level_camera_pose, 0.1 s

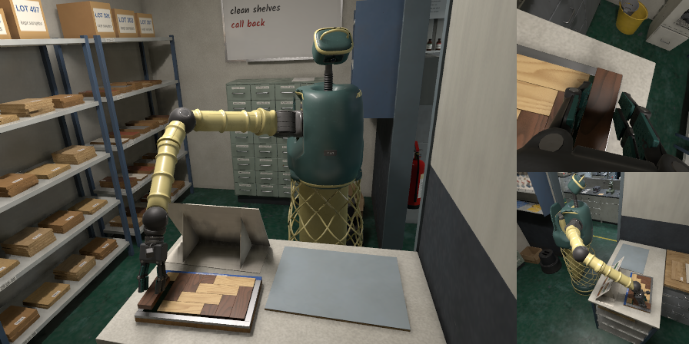R -407 773 955, -8 90 -44, -98 0 18, 48. Base. Camera 860, -2 36 93, 100 5 0
R398693489492590456402500518048 B500500500

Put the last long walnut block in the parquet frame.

R399693489492590456402500518039
